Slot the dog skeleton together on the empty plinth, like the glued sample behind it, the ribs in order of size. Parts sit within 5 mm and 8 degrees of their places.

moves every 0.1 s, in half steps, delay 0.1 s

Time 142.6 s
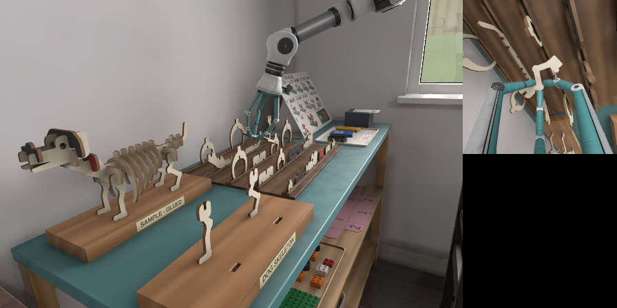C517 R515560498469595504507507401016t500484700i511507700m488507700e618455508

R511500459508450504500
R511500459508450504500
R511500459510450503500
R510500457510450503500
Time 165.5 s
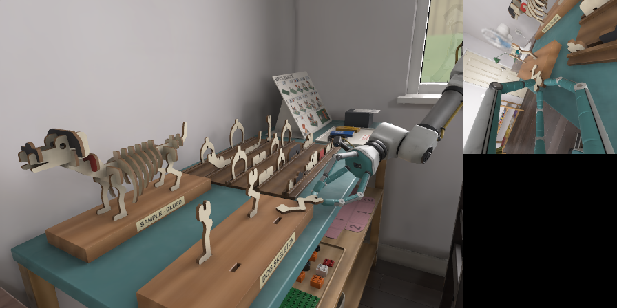C517 R545576412422527444522596516022t500482699i515508700m485509700e670497468

R479506486e491520484
R483506488e492518486
R488502491e494514489
R492502493e498510491
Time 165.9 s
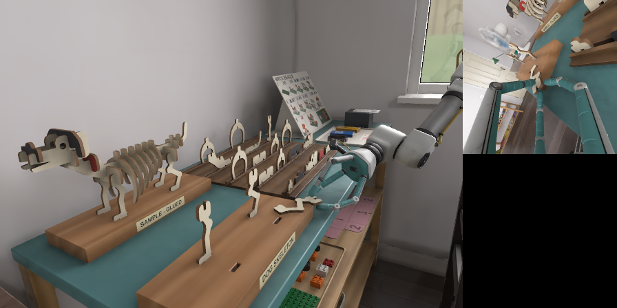C517 R542577410422528444523596516022t500482699i515508700m485509700e669501465

Re499504496
hold
hold
hold
Rt500502500i494497500m505497500
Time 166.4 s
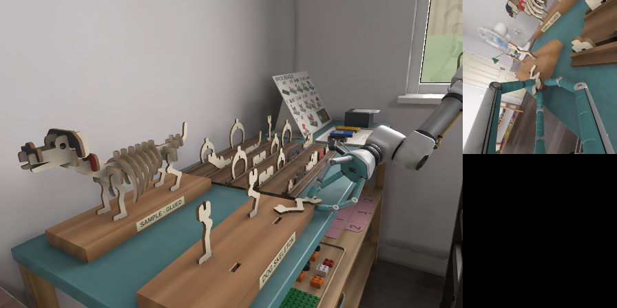C517 R542578409422528444523596516022t500482699i515508700m485509700e669502464

hold
Rt500502500
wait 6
R499496498
R499494498e503500498
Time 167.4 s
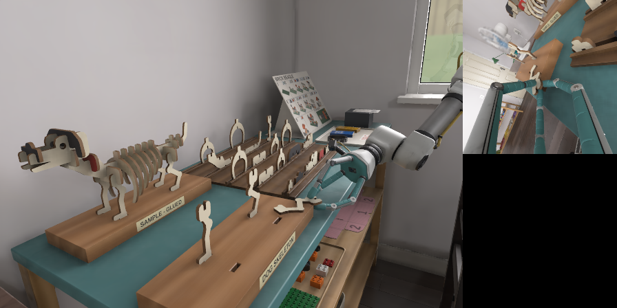C517 R542578409422528444523596516012t500485699i509505700m490506700e669502464

R499490498e506500495
R500488497e507500492
R500486497e506498495
R500486497e506498495
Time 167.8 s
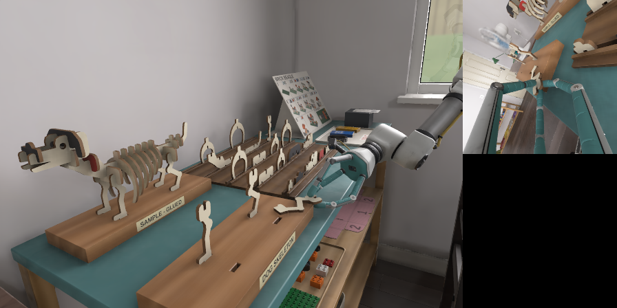C517 R541576409422528444523596516012t500485699i509505700m490506700e670502463

R498484497e506498495
R498484497e505498496
R498484497e504498499
R498486497e502496503
